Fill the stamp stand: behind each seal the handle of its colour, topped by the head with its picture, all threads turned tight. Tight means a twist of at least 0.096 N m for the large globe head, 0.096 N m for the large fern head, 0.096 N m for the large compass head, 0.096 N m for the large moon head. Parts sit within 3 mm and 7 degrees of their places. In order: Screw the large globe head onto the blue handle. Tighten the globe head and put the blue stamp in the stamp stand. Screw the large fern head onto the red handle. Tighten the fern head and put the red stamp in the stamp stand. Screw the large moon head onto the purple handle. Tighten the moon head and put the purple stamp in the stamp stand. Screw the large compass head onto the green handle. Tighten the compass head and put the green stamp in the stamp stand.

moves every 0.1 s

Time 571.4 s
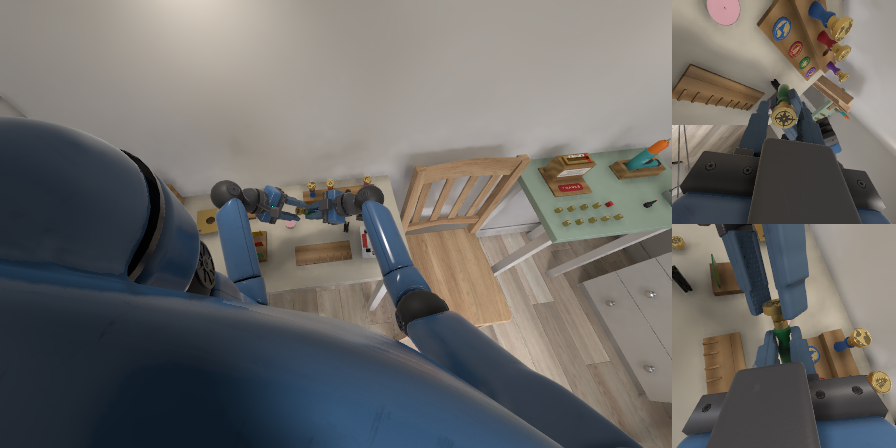C562 R478686361424562519501471596019e541635273 L472679358569569521539440570037e455651270

L500499500460459487500
L500500500460459487500
L500500500459460487500
L500500500459460487500
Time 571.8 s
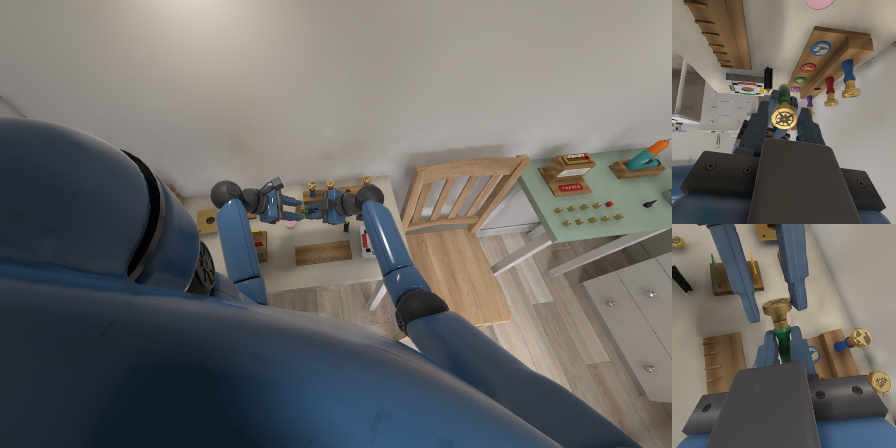C562 R478686361424562519501471596019e541635273 L472679358569569521476494597037e455651270

L500499500460459487500
L500499500460459487500
L500500499469468490488
L500500499485485495500
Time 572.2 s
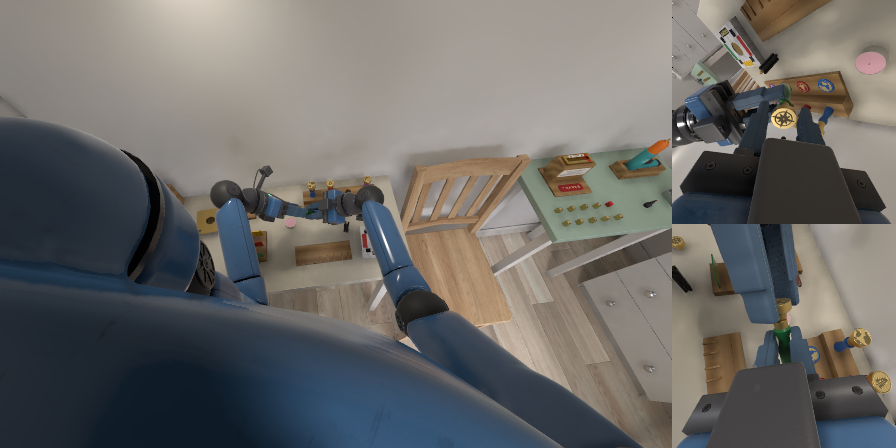C562 R478686361424562519501471596019e541635273 L472679358569569521434548557037e455651270

hold
hold
hold
hold
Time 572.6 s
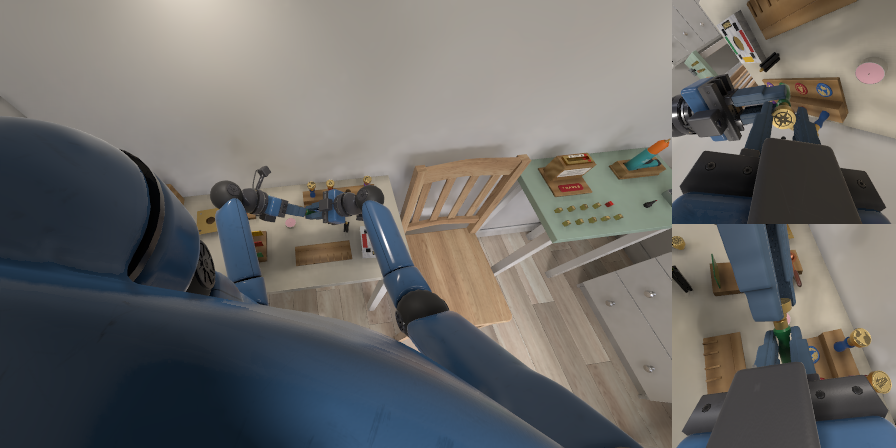C562 R478686361424562519500471596019e541635273 L472679358569569521433551554029e455651270

L501499500509509503500
L501499500526525508500
L501500500537537512500
L500500500540540513500
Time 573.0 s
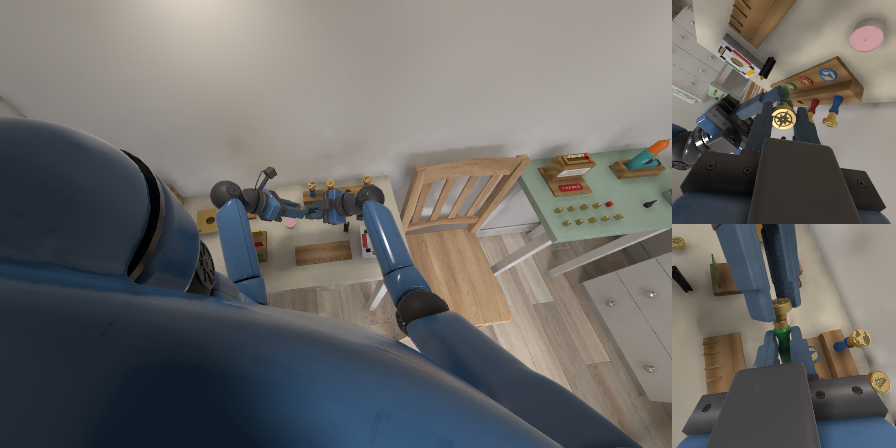C562 R478686361424562519500471596019e541636273 L472679359569569521452521585029e455651270

L500500500541541513500
L501500500541541513500
L501499499541541513500
L501499499541540513500
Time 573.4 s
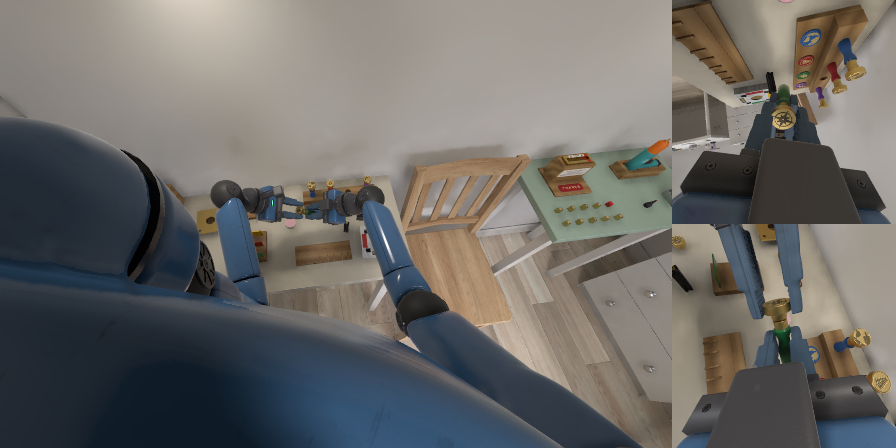C562 R478686360424562519500471596019e541636273 L472679359569569521513459590029e455651270

L501500499541540513500
L501500499541541513500
L501500499540541513500
L501500499540541512500
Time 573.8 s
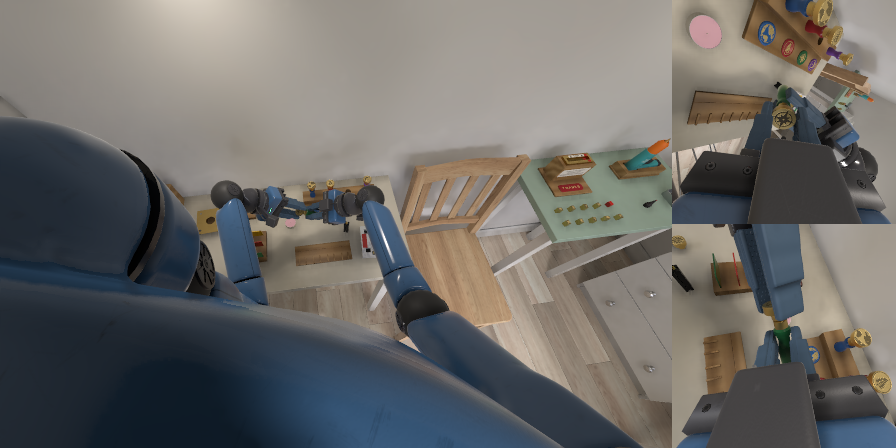C562 R478686360424562519500471596019e541636273 L473679359569569522564428527029e455651270

L500500499540541513500
L500500499540541513500
L501500499541541513500
L501500499541541513500
